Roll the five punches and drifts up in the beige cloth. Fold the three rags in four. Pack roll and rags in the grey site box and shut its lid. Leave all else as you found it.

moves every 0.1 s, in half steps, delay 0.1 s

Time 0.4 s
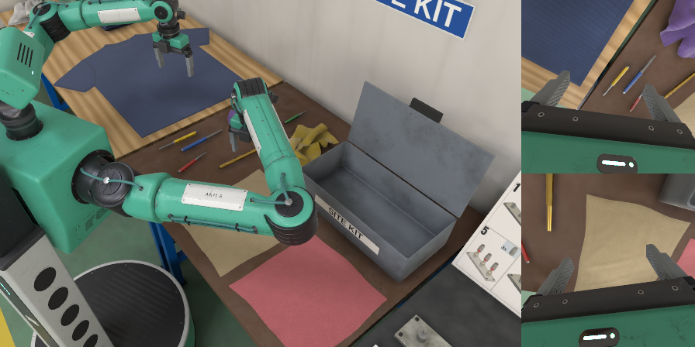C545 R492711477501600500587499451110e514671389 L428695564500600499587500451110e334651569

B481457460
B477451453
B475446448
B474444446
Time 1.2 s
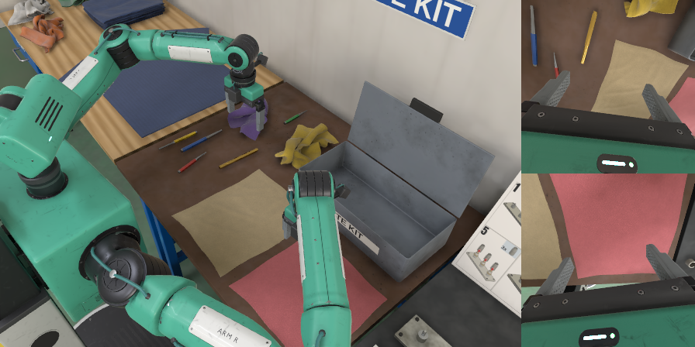C545 R526711387500600501568500427110e519670296 L492695489499600500568500427110e405651523

B485466467
B490476477
B495487488
hold
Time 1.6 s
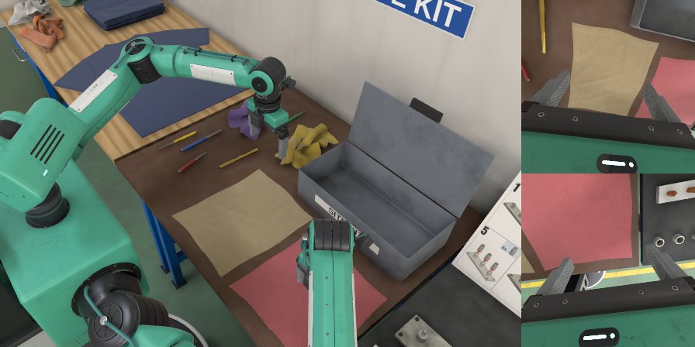C545 R530711365500600501563500422110e516670276 L502695470499600500563501422110e417651511

hold
hold
hold
hold
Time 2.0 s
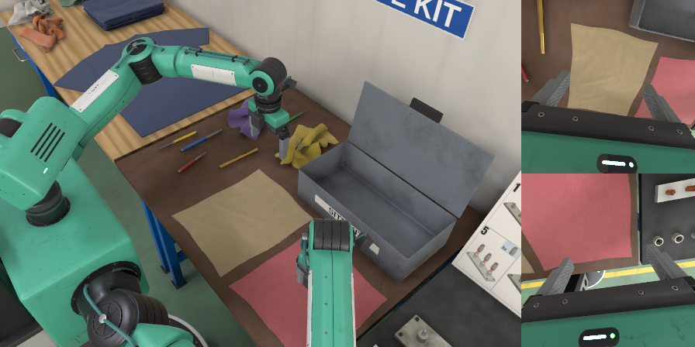C545 R529711366501600500563500422110e516670275 L502695470499600499563500422110e418651510

hold
hold
hold
hold
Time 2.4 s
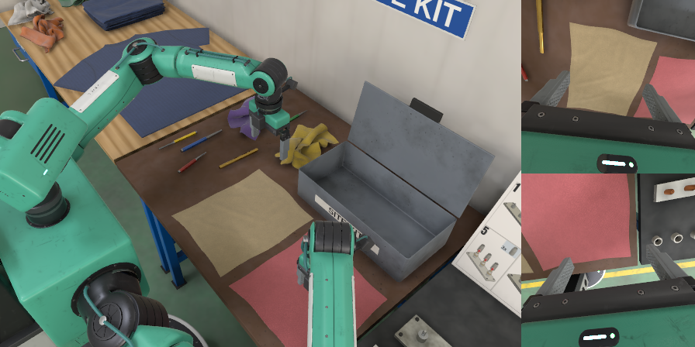C545 R530711366501600500563500422110e515671274 L503695470499600500563500422110e419651509

hold
L494504507500500500497
L487512516500500500490
L479524530500502500500
L475534540500502500489
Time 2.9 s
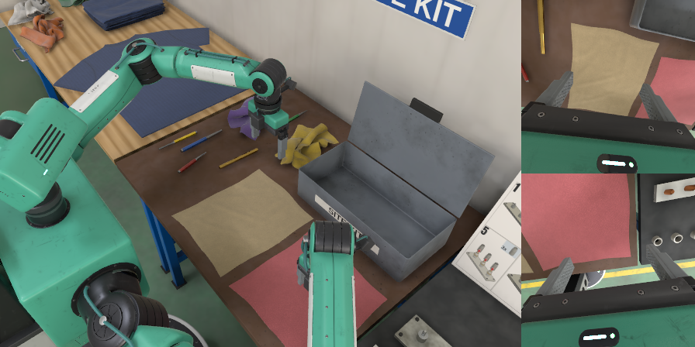C545 R530711365500600500563500422110e516671274 L502696471499600500563500422100e417652511

L469544551500502500500
L463550560499504498489
L461556565e452530536
L457558566502502499488
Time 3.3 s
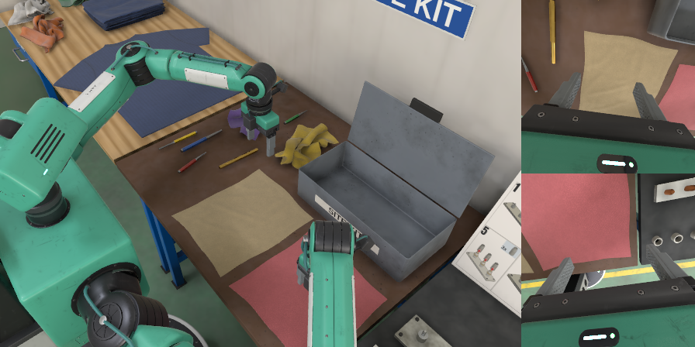C545 R530711366500600500563500422110e515671274 L496706482499600499561500421078e409658518

L458558568502504499500
L458560568500504500489
L459558566500502500500
L462552562500502500493e456526519
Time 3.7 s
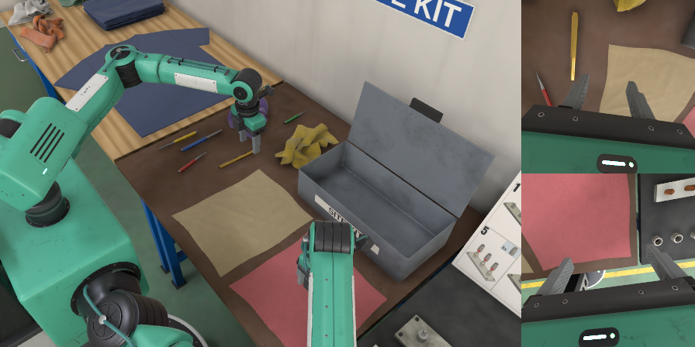C545 R530711366501600500563500422110e515670274 L487720498500600500559500419055e397665526

L467544554500504500500
L472536543502502499497
L480526531
L487516520500502500500
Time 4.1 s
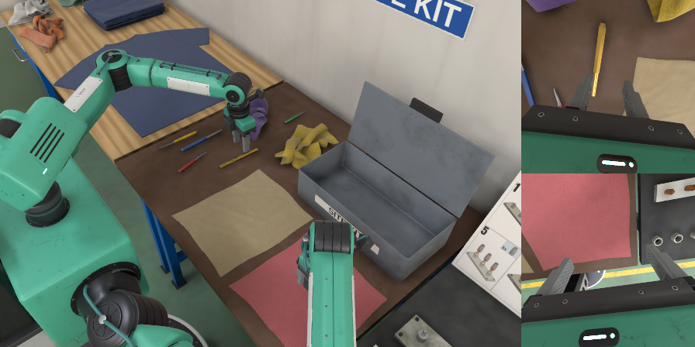C545 R530711366501600500563500422110e515670274 L480730510500600500557500418045e388671530

L493506509
hold
hold
hold
hold
